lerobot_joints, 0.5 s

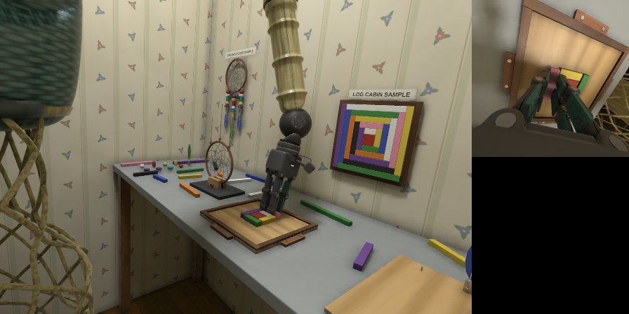R joints 112 1 -17 113 -130 23 47, 530 -360 41, -24 8 -97, -92 30 25, 15. Torso joints 778. Camera -91 -620 289, 83 52 -18, 54 -84 8
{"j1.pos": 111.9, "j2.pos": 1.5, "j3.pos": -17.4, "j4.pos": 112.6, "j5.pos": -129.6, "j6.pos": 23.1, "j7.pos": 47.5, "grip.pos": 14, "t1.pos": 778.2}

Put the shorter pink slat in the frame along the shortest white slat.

{"j1.pos": 111.5, "j2.pos": 1.8, "j3.pos": -17.0, "j4.pos": 112.7, "j5.pos": -129.3, "j6.pos": 22.5, "j7.pos": 47.0, "grip.pos": 26, "t1.pos": 778.2}
